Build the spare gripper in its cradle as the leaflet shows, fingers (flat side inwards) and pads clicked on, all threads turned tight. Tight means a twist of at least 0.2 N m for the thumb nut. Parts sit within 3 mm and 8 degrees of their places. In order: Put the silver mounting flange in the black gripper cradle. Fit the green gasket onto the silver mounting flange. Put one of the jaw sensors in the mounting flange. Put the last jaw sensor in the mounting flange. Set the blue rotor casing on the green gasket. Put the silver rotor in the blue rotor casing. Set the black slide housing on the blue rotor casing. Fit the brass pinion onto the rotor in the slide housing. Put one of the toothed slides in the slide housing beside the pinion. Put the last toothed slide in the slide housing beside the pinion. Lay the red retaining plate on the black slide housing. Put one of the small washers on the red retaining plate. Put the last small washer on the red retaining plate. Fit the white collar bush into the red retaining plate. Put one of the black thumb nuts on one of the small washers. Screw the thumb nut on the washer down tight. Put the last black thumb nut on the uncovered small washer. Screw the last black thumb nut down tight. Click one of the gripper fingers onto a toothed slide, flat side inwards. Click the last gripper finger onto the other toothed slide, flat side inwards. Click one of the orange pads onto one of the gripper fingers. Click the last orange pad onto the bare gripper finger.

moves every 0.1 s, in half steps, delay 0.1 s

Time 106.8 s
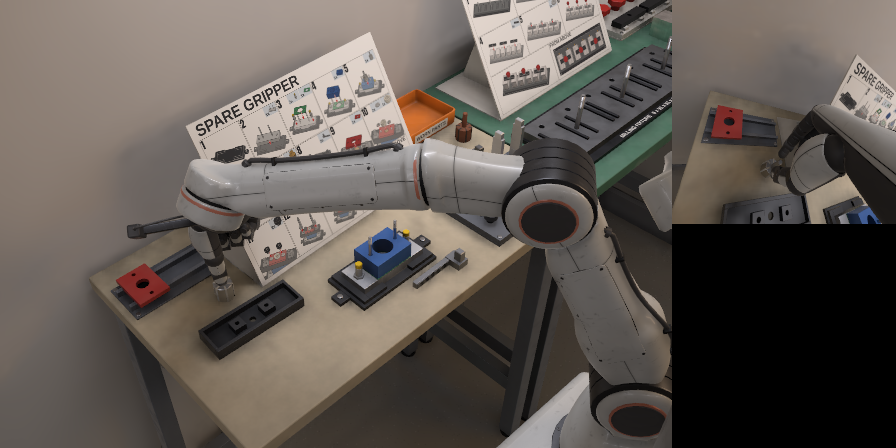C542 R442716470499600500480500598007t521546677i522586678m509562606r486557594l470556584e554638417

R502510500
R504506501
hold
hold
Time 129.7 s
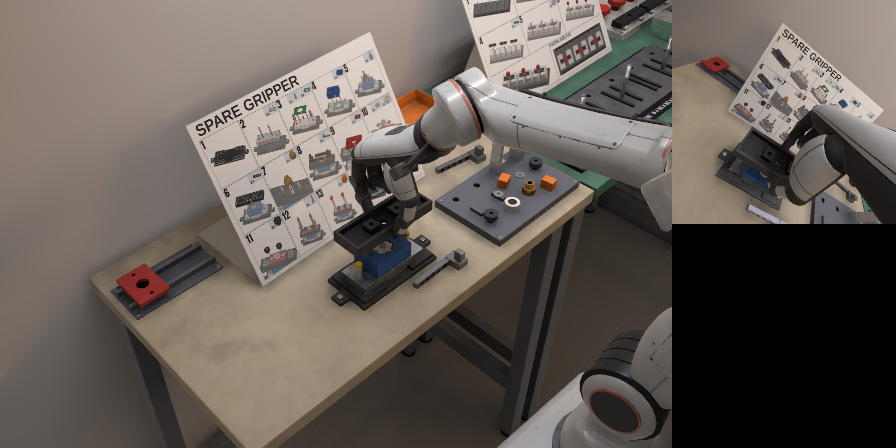C542 R510702482499600499433500574033t522529677i522602678m509564589r486561579l469560572e612632392

R500502500
R500502500
R500504500
R502504500
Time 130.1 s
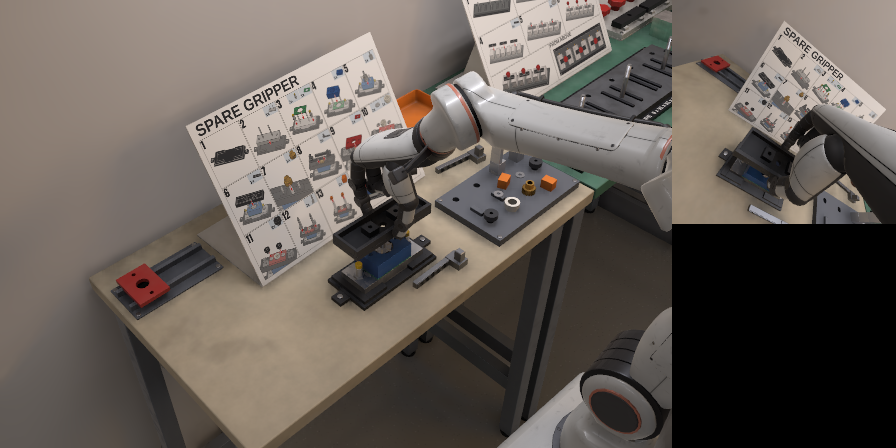C542 R510703482499600499433500574033t522529677i522602678m509564589r486561579l469560572e611632392

R502502500
R502502500t500520496
R502504498
R502506498
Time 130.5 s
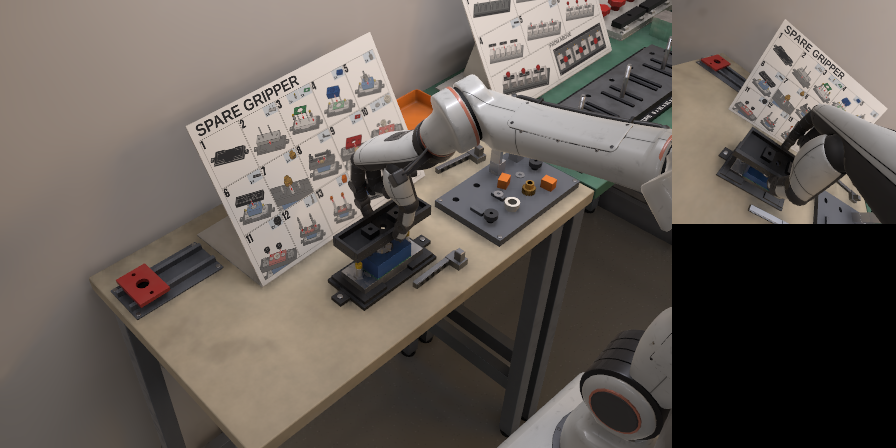C542 R510705482499600500433500574033t521529677i522602678m509564589r486561579l469560572e611632392

R500506500
R500508500
R502508500
R502506500
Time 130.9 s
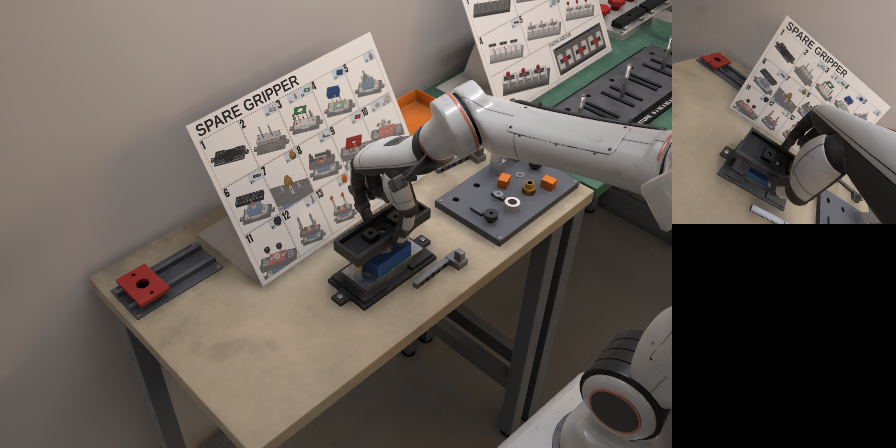C542 R509707482499600499433500574032t521529677i521603678m509564589r486561579l469560572e611632392

R502506500
R502508500
R502508500
R502510498
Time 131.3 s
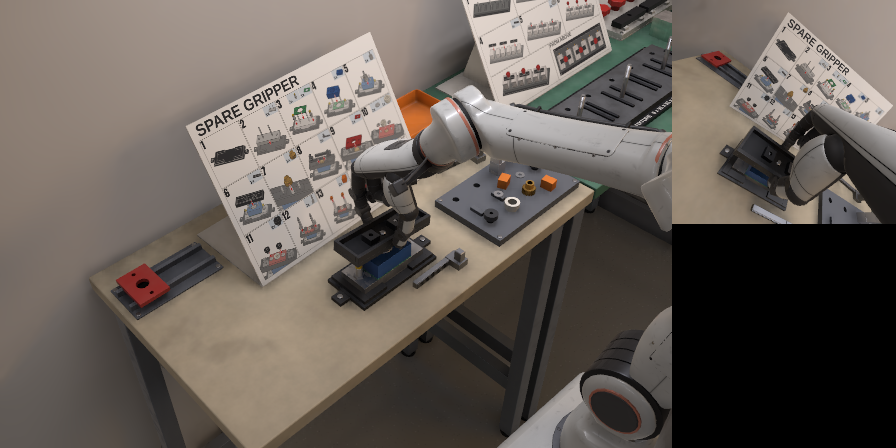C542 R510709482499600500433500574032t521529677i521603678m509564589r486561579l469560572e611632392

R502508498
R500506500
R502506500500498500500
R502508500
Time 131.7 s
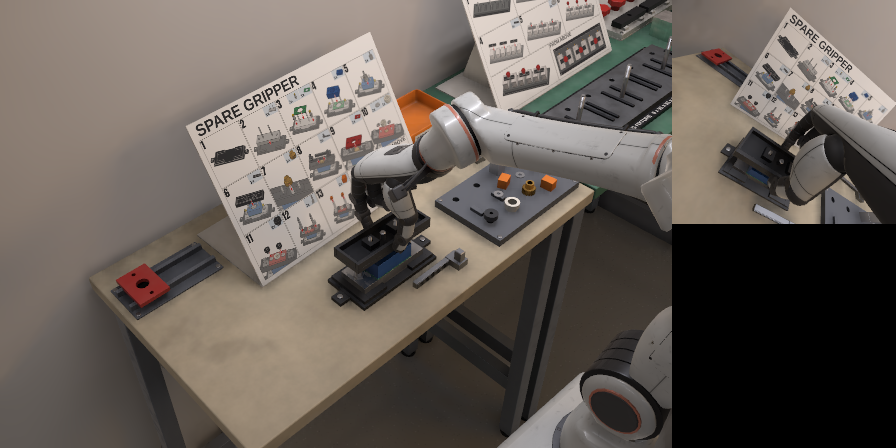C542 R509711482499600499433500574032t521529677i521603678m509564589r486561579l469560572e611632393

R502508500
R502506498
R502502498
R502502500
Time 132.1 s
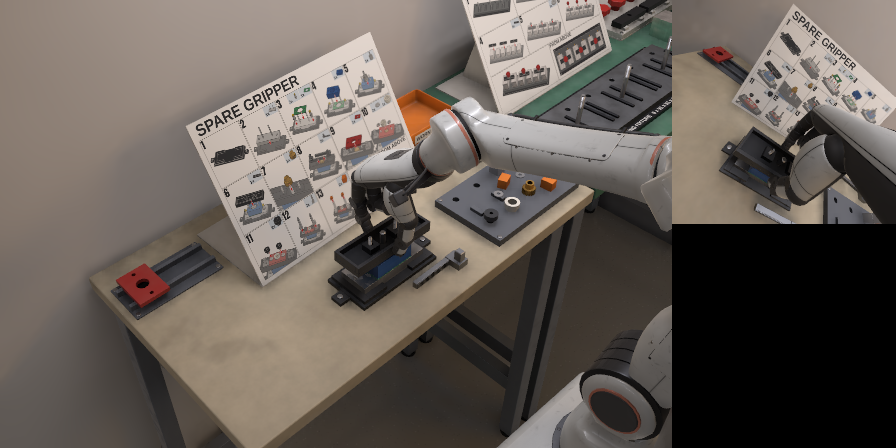C542 R510713482499600499432500574032t521530677i521603678m509564589r486561579l469560572e611632393

hold
R500500500
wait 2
R502500500t502515497i502485497
Rt501505499i501495499
Rt500499500i500501500
